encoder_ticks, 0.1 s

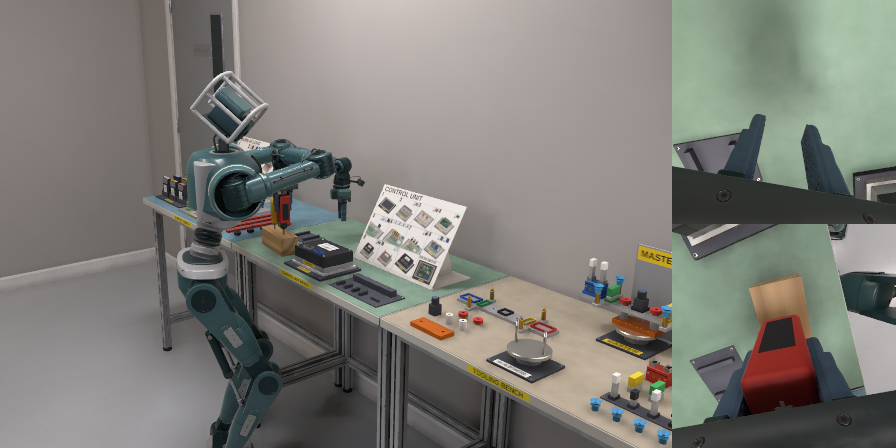R joints 103 -12 -89 100 -78 87 5, 251 140 175, 0 0 -100, -96 -28 0, 42. L joints 93 44 -97 93 -88 84 -132, 502 216 103, 1 -1 -100, -1 -100 1, 35. Torso joints 406. Base. Camera -132 -2459 880, 21 94 -28, 98 -22 0
3214,1914,1039,3183,1159,3034,2105,42,3104,2546,940,3101,1045,3002,549,35,406,0,0,2048

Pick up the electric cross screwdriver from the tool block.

3240,1915,1068,3177,1182,3058,2109,32,3104,2546,940,3101,1045,3002,550,35,406,0,0,2048
